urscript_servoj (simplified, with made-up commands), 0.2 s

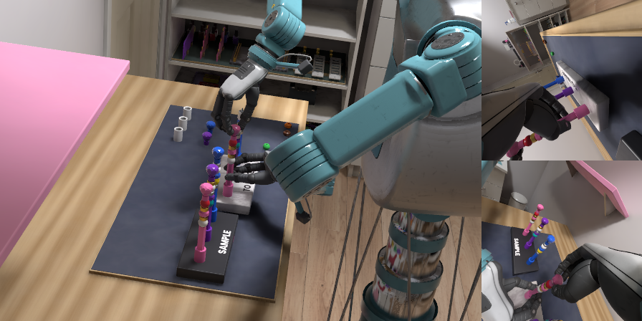R joints 95 20 -105 114 49 -59 68, 420 35 195, 0 0 -100, 76 65 -1, 16, tips 12 31 124, 21 62 125, 4 61 125. L joints 65 31 -124 113 -44 -61 36, 416 35 81, 93 0 -37, 0 100 0, 5, tips 13 -37 123, 18 -57 125, 2 -56 126. Torso joints 348. Base. Camera 305 1497 939, 6 -87 -49, -99 -12 10
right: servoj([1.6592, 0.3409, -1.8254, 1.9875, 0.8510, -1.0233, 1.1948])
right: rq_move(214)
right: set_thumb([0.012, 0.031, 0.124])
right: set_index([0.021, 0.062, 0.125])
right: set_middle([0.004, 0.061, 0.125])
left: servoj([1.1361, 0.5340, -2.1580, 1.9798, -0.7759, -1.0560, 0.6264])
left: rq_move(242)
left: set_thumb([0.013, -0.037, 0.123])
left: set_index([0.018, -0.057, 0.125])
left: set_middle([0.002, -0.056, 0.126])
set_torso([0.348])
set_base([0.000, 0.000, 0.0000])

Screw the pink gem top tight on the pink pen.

right: servoj([1.6229, 0.2672, -1.7874, 1.9928, 0.7822, -1.2739, 1.4869])
right: rq_move(253)
right: set_thumb([0.018, 0.048, 0.118])
right: set_index([0.020, 0.051, 0.121])
right: set_middle([0.005, 0.054, 0.123])
left: servoj([1.1317, 0.5331, -2.1606, 1.9742, -0.7763, -1.0545, 0.6298])
left: rq_move(255)
left: set_thumb([0.020, -0.067, 0.108])
left: set_index([0.020, -0.034, 0.114])
left: set_middle([0.004, -0.044, 0.119])
set_base([0.000, 0.000, -0.0001])
